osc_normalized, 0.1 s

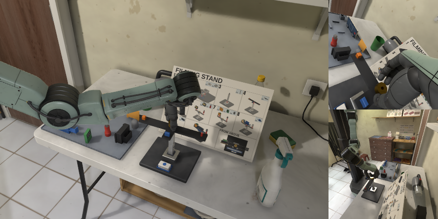R 597 -427 204, 0 -1 -100, 81 59 0, 33, tips 20 30 149, 31 83 150, 8 83 149, -13 48 80. Camera -86 -783 862, 68 39 -62, 51 -86 2

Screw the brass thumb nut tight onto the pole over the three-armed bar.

[0.000, 0.000, 0.000, -0.009, 0.000, 0.144, 0.42, 0.000, 0.000, 0.000, 0.000, 0.000, 0.000, 0.000, 0.000, 0.000, 0.000, 0.000, 0.000]
